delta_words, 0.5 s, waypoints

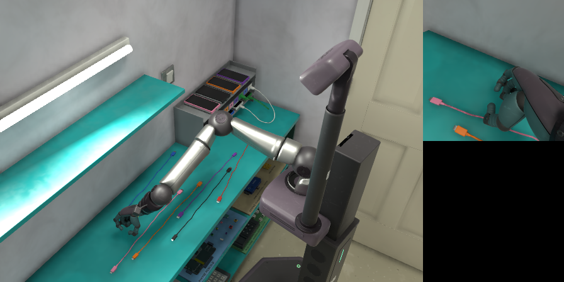R -313 1305 1010, -19 92 -34, -87 0 49, 14, tips 17 26 106, 17 68 108, 6 43 74, -10 40 66, -22 39 59. Base. Camera 2165, 1 64 77, 100 -1 0

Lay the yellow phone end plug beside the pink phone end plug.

R right 30 down 16 away 122 ccw 3 close 1t500500500i500500500m500500500r500500500l500500500 B500500500
